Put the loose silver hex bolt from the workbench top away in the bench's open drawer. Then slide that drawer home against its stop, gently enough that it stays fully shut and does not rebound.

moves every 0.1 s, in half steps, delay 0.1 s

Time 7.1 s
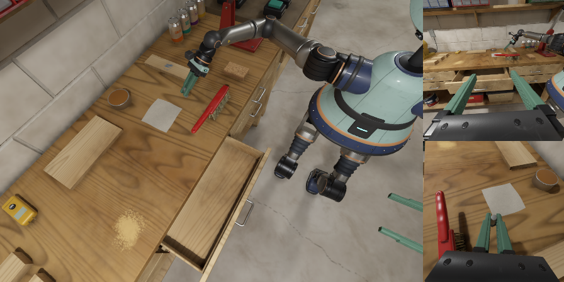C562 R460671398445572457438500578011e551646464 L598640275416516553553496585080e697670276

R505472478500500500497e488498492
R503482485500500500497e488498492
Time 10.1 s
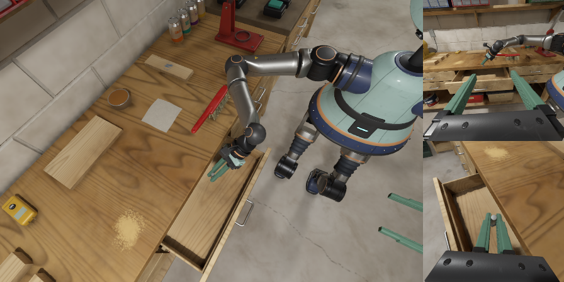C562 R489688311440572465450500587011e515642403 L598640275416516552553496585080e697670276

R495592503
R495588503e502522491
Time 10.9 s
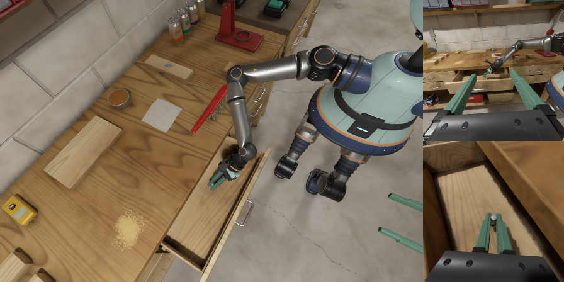C562 R487721312440572465450501587011e516652400 L598640275416516553553496585080e697670276

R500520502500500500497
R500518500500500500497
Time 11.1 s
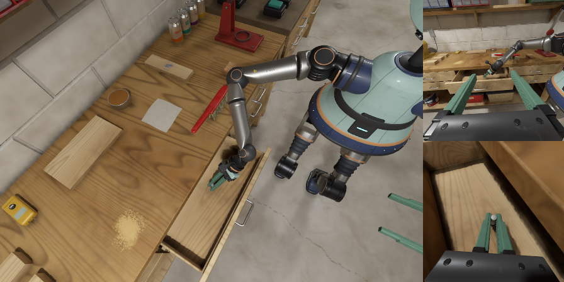C562 R487723312440572465450500587011e516653399 L598640275416516553553496585080e697670276

R500514498
R500510500500500500497
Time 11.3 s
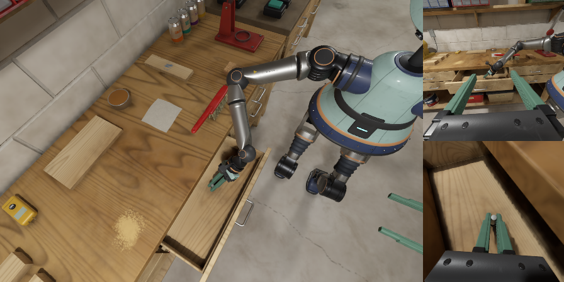C562 R487725312440572465450500587011e516654399 L598640275416516553553496585080e697670276

R500504500500500500497
R500500500500500500497
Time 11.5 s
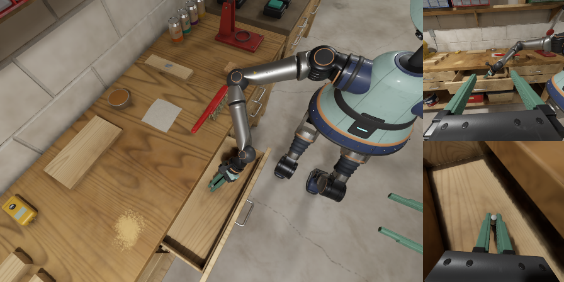C562 R487726312440572465450500587011e516655399 L598640275416516553553496585080e697670276

R502498500500500500497
R500498500500500500523
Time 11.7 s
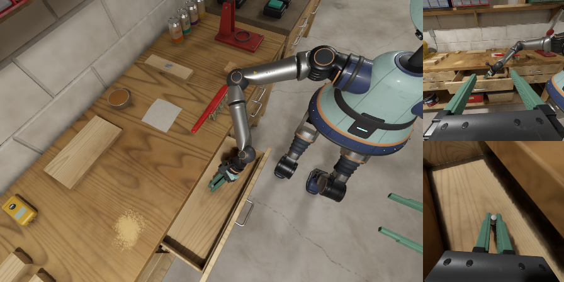C562 R487726312440572465450500587011e516655399 L598640275416516553553496585080e697670276

hold
hold
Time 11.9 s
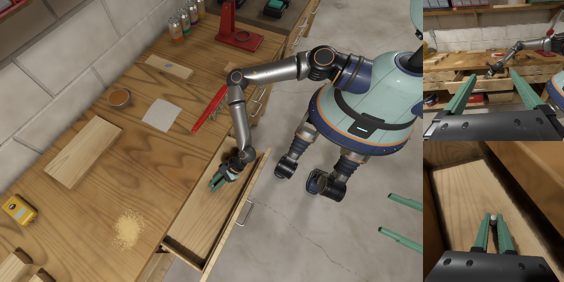C562 R487726312440572465450500587020e516655399 L598640275416516553553496585080e697670276

hold
hold
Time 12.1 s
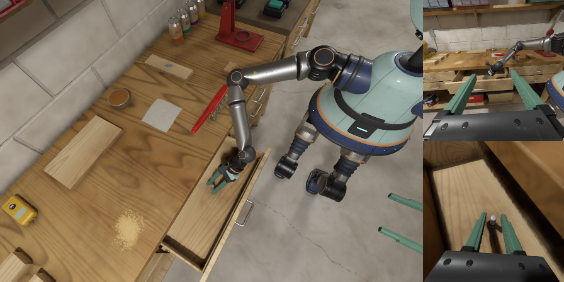C562 R487726312440572465450500587034e516654399 L598640275416516553553496585080e697670276

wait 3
R509488504
R516472509
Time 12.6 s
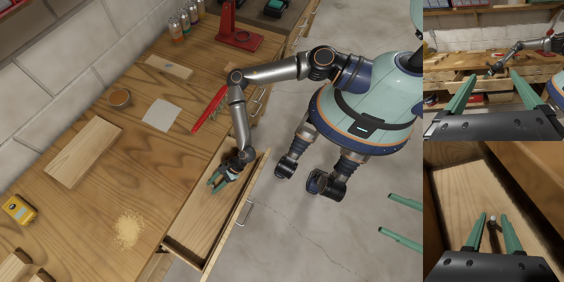C562 R487726312440572465450500587034e516654399 L598640275416516553553496585080e697670276

R523454513
R529440518500504500500
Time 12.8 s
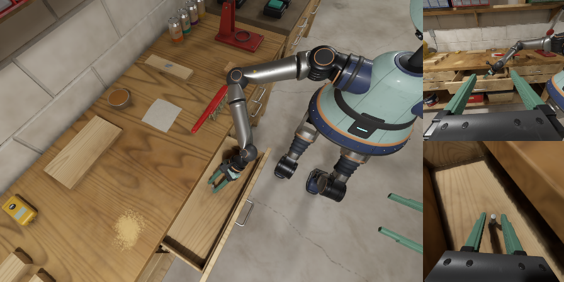C562 R489723313440572465450500587034e516653400 L598640275416516553553496585080e697670276

R531424520500510500500e496470511
R533412517502516498497
